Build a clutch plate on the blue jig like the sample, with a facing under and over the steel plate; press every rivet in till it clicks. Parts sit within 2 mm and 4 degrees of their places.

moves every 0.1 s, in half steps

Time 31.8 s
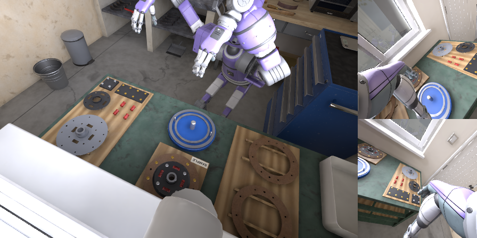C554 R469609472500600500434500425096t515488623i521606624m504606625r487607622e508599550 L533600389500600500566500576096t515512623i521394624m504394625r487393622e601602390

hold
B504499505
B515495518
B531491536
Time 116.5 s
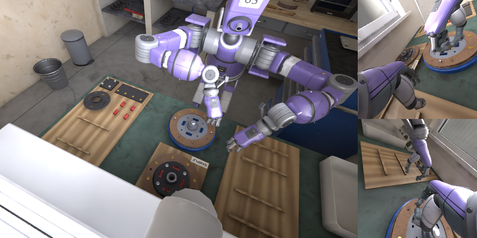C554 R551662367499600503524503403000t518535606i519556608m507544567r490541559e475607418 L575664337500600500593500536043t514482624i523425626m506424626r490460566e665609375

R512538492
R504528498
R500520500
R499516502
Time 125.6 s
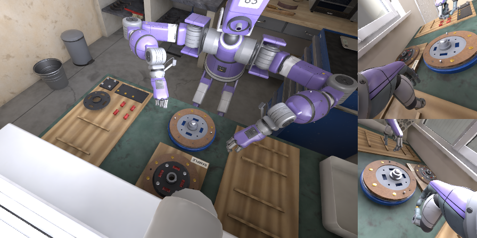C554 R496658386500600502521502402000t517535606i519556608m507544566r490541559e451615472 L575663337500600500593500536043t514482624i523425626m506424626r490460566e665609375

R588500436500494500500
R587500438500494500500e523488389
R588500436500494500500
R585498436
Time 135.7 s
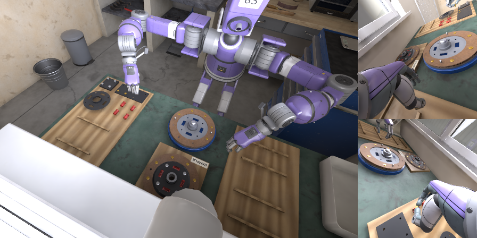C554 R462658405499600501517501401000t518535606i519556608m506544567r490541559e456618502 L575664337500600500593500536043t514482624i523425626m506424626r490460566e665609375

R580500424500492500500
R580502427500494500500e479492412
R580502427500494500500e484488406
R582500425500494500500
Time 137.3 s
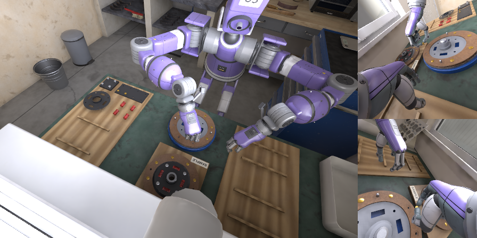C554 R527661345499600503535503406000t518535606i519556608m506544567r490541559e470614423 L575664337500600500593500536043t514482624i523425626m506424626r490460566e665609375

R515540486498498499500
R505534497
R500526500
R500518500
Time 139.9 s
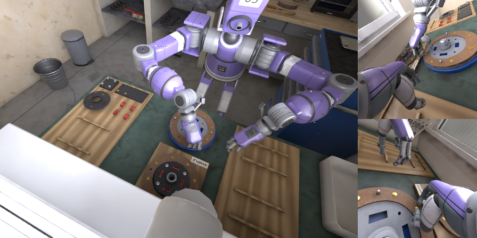C554 R529672343500600500536500407006t518531606i519560607m506544567r490541559e471621422 L575663337500600500593500536043t514482624i523425626m506424626r490460566e665609375

Rm500499505r500499505
Rm500500505r500499505
Rm500500504r500500504
R500496500
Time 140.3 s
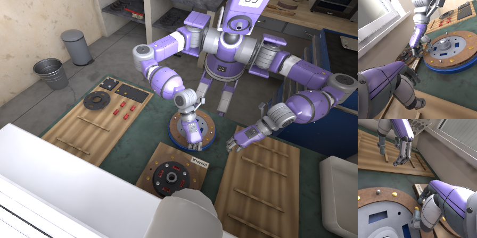C554 R529672343500600500536500407010t518529606i518565608m506543573r490540565e471621422 L575663337500600500593500536043t514482624i523425626m506424626r490460566e665609375

R500486500m500500502e498486499
R495478506t500500501
R484474515
R466474529
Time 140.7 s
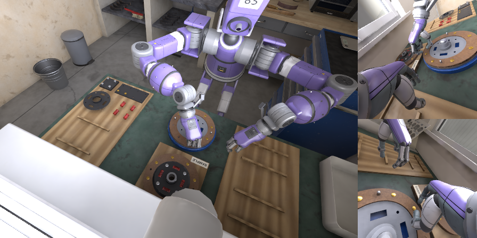C554 R527667345500600500536500407010t518529607i518565608m506543574r490540566e469618423 L575663337500600500593500536043t514482624i523425626m506424626r490460566e665609375

R446484543
R431492557
R422498567500504500500e450496584
R417500571500506500500e452494594
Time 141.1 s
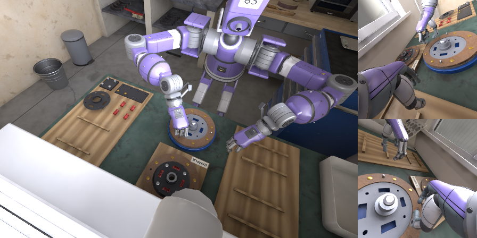C554 R513666357500600499534499406010t518529607i518565608m506543574r490540566e460617437 L575663337500600500593500536043t514482624i523425626m506424626r490460566e665609375

R417500571500506500500
R415500572502506501500
R417500571502506501500
R415500572503506500500
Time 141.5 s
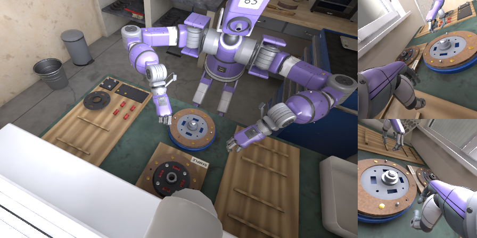C554 R495666372500600499530499405010t518529607i518565608m506543574r490540566e452618458 L575664337500600500593500536043t514482624i523425626m506424626r490460566e665609375

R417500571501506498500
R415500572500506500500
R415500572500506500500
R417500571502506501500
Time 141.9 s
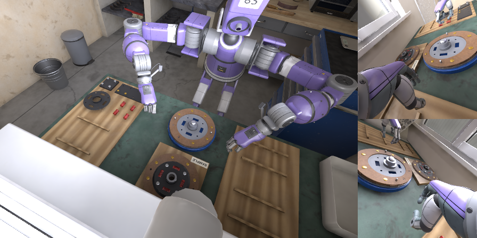C554 R478666387500600499526499403010t518529607i518565608m506543574r490540566e451619480 L575663337500600500593500536043t514482624i523425626m506424626r490460566e665609375

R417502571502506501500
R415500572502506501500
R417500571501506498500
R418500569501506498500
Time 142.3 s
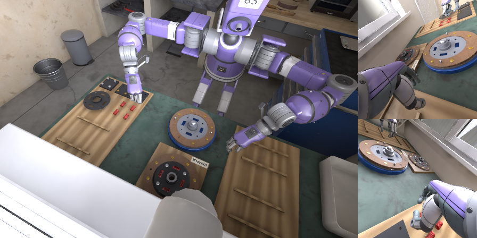C554 R461666402500600499522499402010t518529607i518565608m506543574r490540566e454619497 L575663337500600500593500536043t514482624i523425626m506424626r490460566e665609375

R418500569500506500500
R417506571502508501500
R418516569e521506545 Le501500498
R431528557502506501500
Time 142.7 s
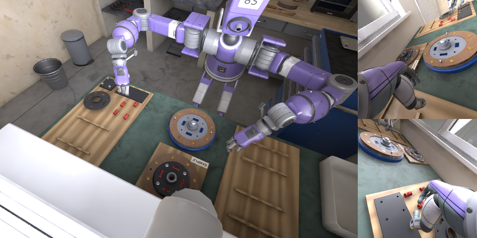C554 R444668416500600500517500402010t518529607i518565608m506543574r490540566e459618509 L575664337500600500593500536043t514482624i523425626m506424626r490460566e665609375

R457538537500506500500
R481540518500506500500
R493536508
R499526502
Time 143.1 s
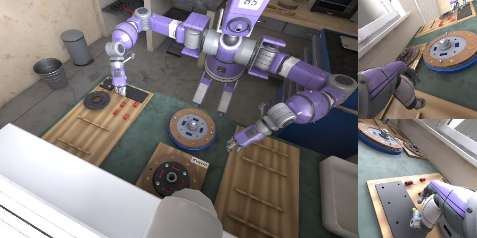C554 R440675420500600499514499401010t518529607i518565608m506543574r490540566e460619512 L575663337500600500593500536043t514482624i523425626m506424626r490460566e665609375

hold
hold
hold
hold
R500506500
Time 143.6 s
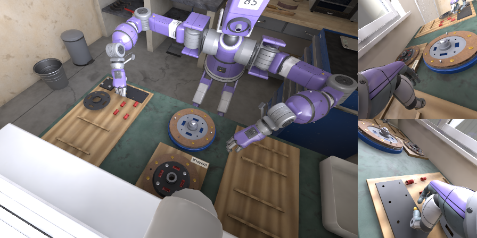C554 R440676419500600499514499401010t518529607i518565608m506543574r490540566e460619511 L575663337500600500593500536043t514482624i523425626m506424626r490460566e665609375

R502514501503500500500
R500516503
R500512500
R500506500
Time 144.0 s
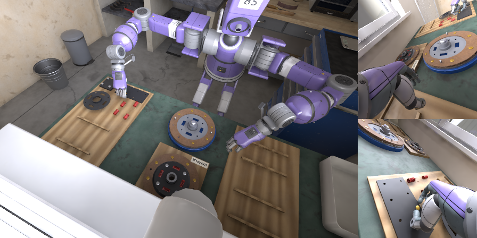C554 R440679420500600501514501401010t518529607i518565608m506543574r490540566e460619511 L575663337500600500593500536043t514482624i523425626m506424626r490460566e665609375

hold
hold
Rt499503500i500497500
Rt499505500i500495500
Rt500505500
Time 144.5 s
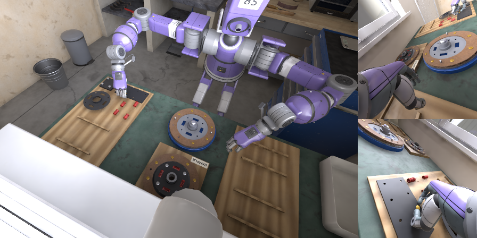C554 R440679420500600501514501401005t517532607i518562608m506543574r490540566e460619511 L575663337500600500593500536043t514482624i523425626m506424626r490460566e665609375

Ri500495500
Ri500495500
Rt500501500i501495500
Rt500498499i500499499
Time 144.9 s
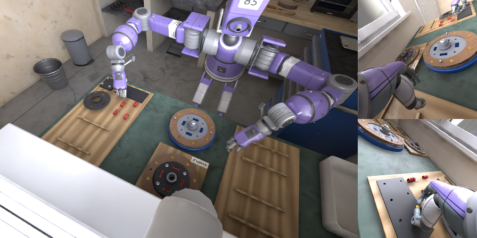C554 R440679420500600501514501401002t518534607i518557608m506543574r490540566e460619511 L575663337500600500593500536043t514482624i523425626m506424626r490460566e665609375

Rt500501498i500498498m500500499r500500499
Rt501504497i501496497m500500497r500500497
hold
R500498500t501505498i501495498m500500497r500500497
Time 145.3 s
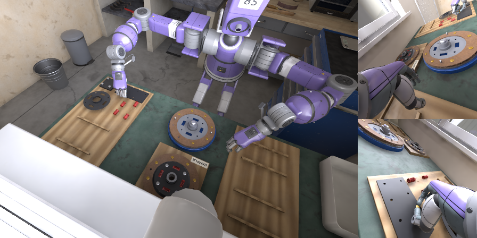C554 R440679420500600501514501401000t518535605i519557607m506543571r490541563e460619511 L575663337500600500593500536043t514482624i523425626m506424626r490460566e665609375

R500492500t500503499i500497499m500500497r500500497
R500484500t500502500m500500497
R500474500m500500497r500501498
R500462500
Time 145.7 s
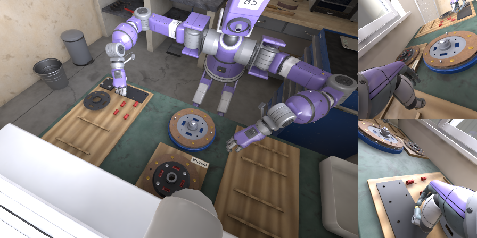C554 R440675420500600501514501401000t518535606i519556607m506544567r490541560e460619511 L575663337500600500593500536043t514482624i523425626m506424626r490460566e665609375

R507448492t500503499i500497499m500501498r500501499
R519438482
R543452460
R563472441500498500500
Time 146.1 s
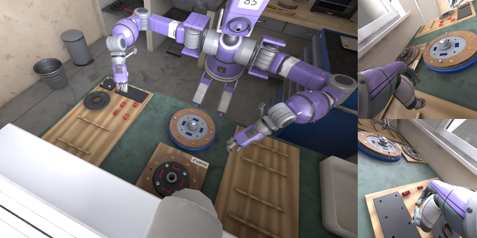C554 R446664414500600501514501401000t518535606i519556607m506544566r490542559e459618510 L575663337500600500593500536043t514482624i523425626m506424626r490460566e665609375

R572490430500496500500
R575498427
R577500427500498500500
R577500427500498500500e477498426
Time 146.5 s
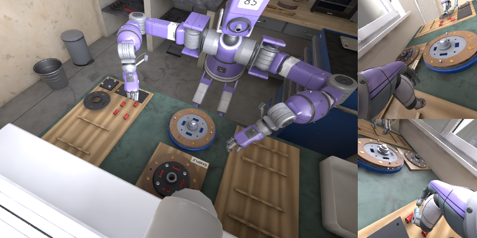C554 R462664399500600501516501401000t518535606i519556607m506544566r490542559e454619498 L575663337500600500593500536043t514482624i523425626m506424626r490460566e665609375

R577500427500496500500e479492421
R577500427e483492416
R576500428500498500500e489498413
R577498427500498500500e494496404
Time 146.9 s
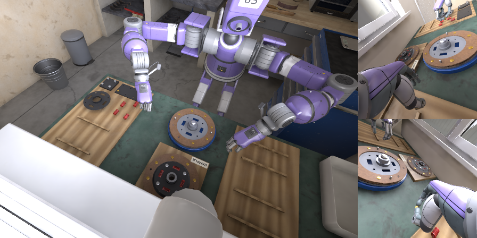C554 R478663384500600502518502402000t518535606i519556607m506544566r490542559e451618480 L575664337500600500593500536043t514482624i523425626m506424626r490460566e665609375

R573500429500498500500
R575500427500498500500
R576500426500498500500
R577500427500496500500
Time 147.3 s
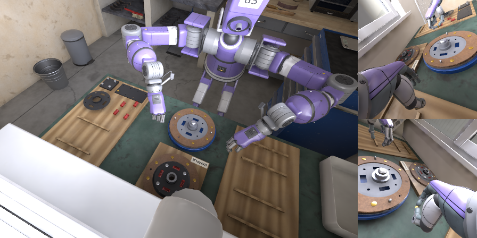C554 R494664369500600502520502402000t518535606i519556607m506545566r490542559e452617460 L575663337500600500593500536043t514482624i523425626m506424626r490460566e665609375

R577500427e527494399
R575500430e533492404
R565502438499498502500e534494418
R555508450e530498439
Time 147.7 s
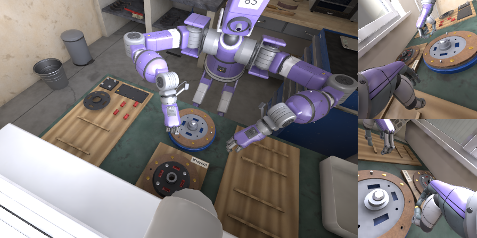C554 R508664355499600503521503402000t518535606i519556607m506545566r490542559e458616440 L575663337500600500593500536043t514482624i523425626m506424626r490460566e665609375

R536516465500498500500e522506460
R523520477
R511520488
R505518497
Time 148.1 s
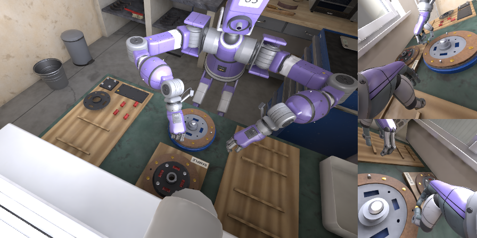C554 R513668351499600503522503403000t518535606i519556607m506545566r490542559e462618433 L575664337500600500593500536043t514482624i523425626m506424626r490460566e665608375

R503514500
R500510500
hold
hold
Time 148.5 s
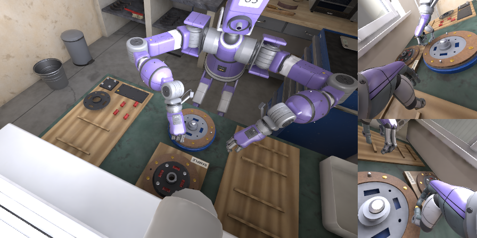C554 R513670351499600503522503402000t518535606i519556607m506545566r490542559e462619433 L575663337500600500593500536043t514482624i523425626m506424626r490460566e665608375

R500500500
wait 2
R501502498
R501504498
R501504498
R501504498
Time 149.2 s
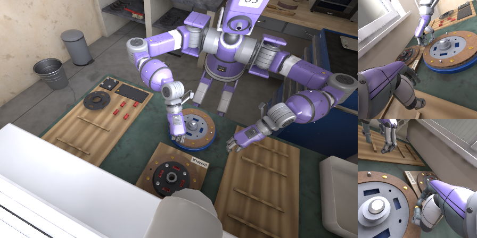C554 R513670350499600503522503403000t518535606i519556607m506545566r490542559e462619433 L575663337500600500593500536043t514482624i523425626m506424626r490460566e665608375

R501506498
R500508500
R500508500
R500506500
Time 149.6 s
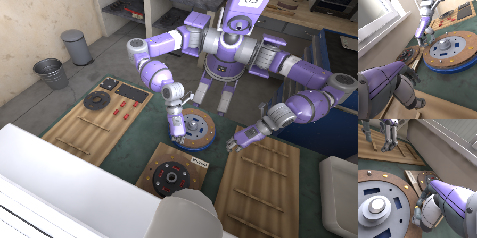C554 R513672350499600503522503403000t518535606i519556607m506544566r490542559e463620433 L575663337500600500593500536043t514482624i523425626m506424626r490460566e665608375

hold
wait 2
Rt500502499i500498499
Rt500501500i500499500
Rt500499500i500501500
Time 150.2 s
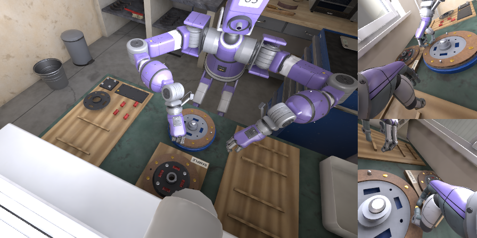C554 R513672350499600503522503403000t518535606i519556608m506545566r490542559e463620433 L575663337500600500593500536043t514482624i523425626m506424626r490460566e665608375

Rt500498500i500502500
Rt500497500i500503500
Rt500496500i499503500
Rt500495500i499507500m500499504r500499503
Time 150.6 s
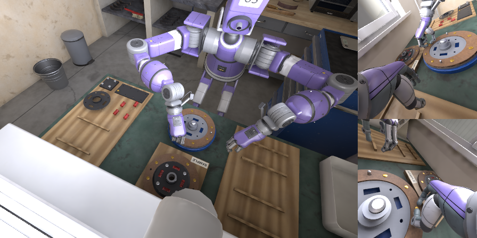C554 R513672350499600503522503403006t518531606i518559608m506544566r490542559e463620433 L575663337500600500593500536043t514482624i523425626m506424626r490460566e665608375

Rt500497500m500499505r500499505
Rm500500506r500499505
Rm500500504
R500494500m500500503r500500502
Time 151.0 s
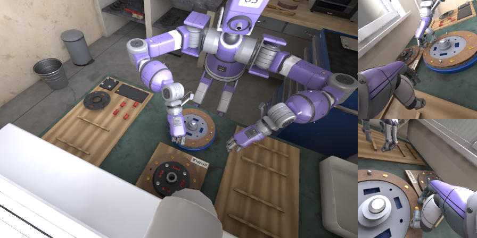C554 R513672350499600503522503403010t518529606i518565608m506544573r490540565e463620433 L575663337500600500593500536043t514482624i523425626m506424626r490460566e665608375

R499486502
R493478508
R484474515
R465476531
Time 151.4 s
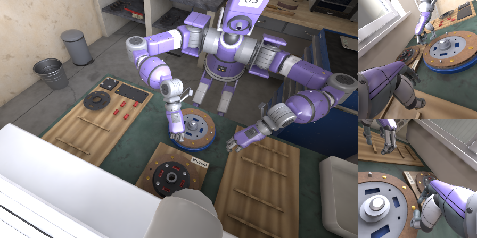C554 R511667352499600503522503403010t518529606i518565608m506543574r490541566e461618435 L575664337500600500593500536043t514482624i523425626m506424626r490460566e665608375

R445484548
R429492563e461494583
R418498572498502499500e464494596
R414500576
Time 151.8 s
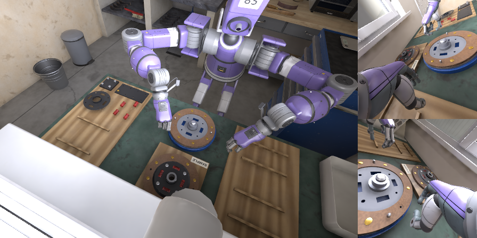C554 R496666365500600502521502402010t518529606i518565608m506543574r490541566e454617451 L575664337500600500593500536043t514482624i523425626m506424626r490460566e665609375

R414498576500502500500
R413500578
R414502576500502500500
R413502575
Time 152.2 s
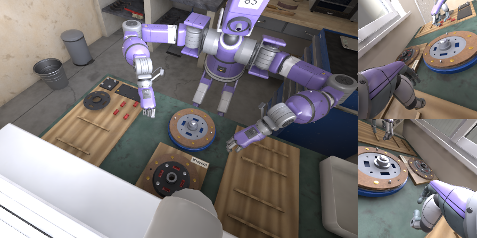C554 R478666381500600501520501402010t518529606i518565608m506543574r490541566e451619473 L575663337500600500593500536043t514482624i523425626m506424626r490460566e665609375

R413500575500504500500
R413500575
R414500576
R414500576500502500500
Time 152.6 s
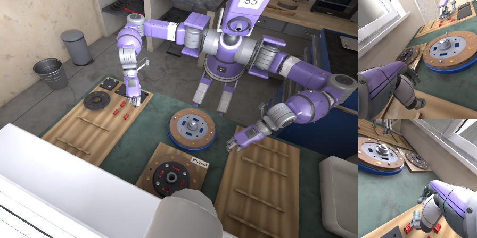C554 R460666397500600501518501402010t518529606i518565608m506543574r490541566e453619492 L575664337500600500593500536043t514482624i523425626m506424626r490460566e665609375

R414500576
R413500575500504500500
R413502575
R414506574500502500500
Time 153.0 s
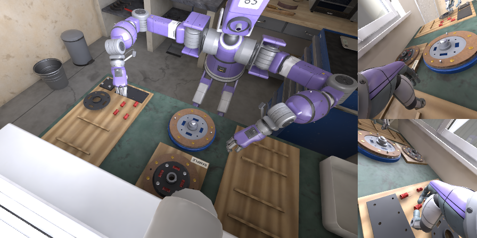C554 R442666413500600500516500401010t518529606i518565608m506543574r490541566e457618505 L575664337500600500593500536043t514482624i523425626m506424626r490460566e665609375

R414512574500502500500e516506536 Le501500498
R430524561500502500500
R456538538500502500500
R477544520
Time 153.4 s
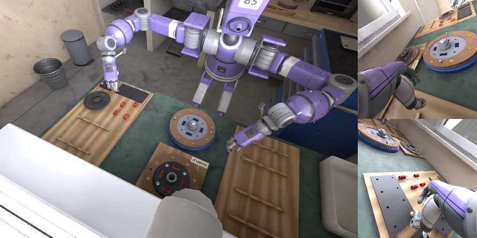C554 R430672424500600499515499401010t518529606i518565608m506543574r490541566e460619511 L575663337500600500593500536043t514482624i523425626m506424626r490460566e665609375

R493538508
R499526502
hold
hold
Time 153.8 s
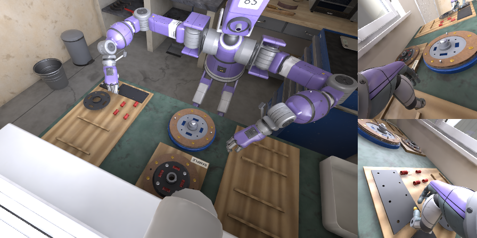C554 R429676424500600500515500401010t518529606i518565608m506543574r490541566e460619511 L575663337500600500593500536043t514482624i523425626m506424626r490460566e665609375

hold
R502506501500502500500
R502512501
R502514501
R502512501
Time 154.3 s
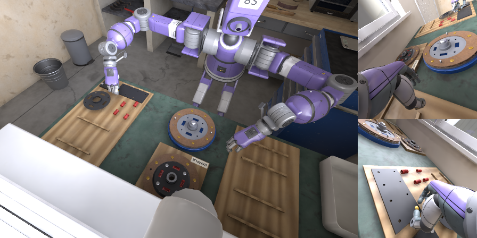C554 R429678425500600500514500401010t518529606i518565608m506543574r490541566e460619511 L575663337500600500593500536043t514482624i523425626m506424626r490460566e665609375

hold
hold
hold
Rt500505500i501495500
hold
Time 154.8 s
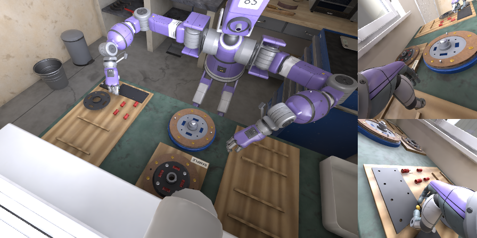C554 R429679425500600500514500401009t518530606i518564608m506543574r490541566e460619511 L575663337500600500593500536043t514482624i523425626m506424626r490460566e665609375

Ri501495500
Ri500495500
Rt500501500i500495500
Rt500502500i500497500
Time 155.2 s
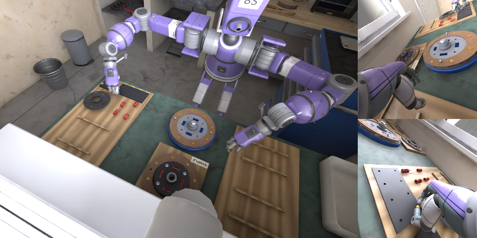C554 R429679425500600500514500401002t518534606i518557608m506543574r490541566e460619511 L575663337500600500593500536043t514482624i523425626m506424626r490460566e665609375

Rt500500499i500499499
Rt500502498i500498498m500500497r500500497
R500496500
R500488500t501504499i501496499m500500497r500500497
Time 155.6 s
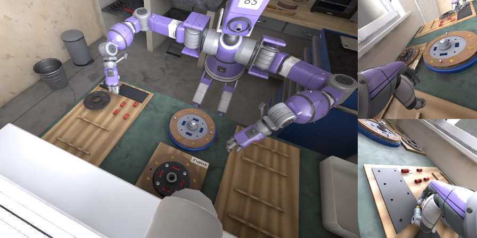C554 R429679425500600500514500401000t518535605i519556607m506544572r490541563e460619511 L575663337500600500593500536043t514482624i523425626m506424626r490460566e665609375

R500476500m500500497r500500497
R500466500t500503499m500500497
R505454494t500504499i500497499m500500497r500500497
R518440486t500504498m500500497
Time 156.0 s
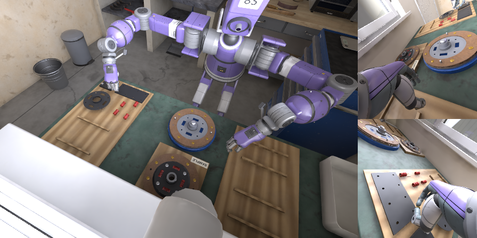C554 R430672424500600500514500401000t518535606i519555607m507544568r490541560e460618511 L575663337500600500593500536043t514482624i523425626m506424626r490460566e665609375

R539444471502500501500i500497499r500501498
R563464452502498501500
R584484438
R591496433500496500500m500501499
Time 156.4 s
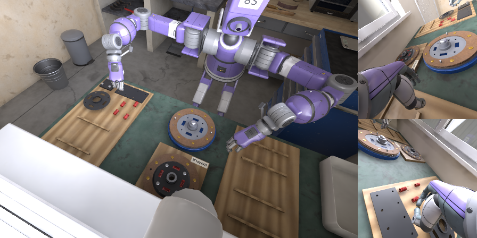C554 R442664416499600501515501401000t518535606i519555608m507544566r490542558e459618509 L575664337500600500593500536043t514482624i523425626m506424626r490460566e665609375

R591500433501496498500
R592500432501496498500
R589500432500496500500m500500501
R589500432500496500500r500500501e479502433
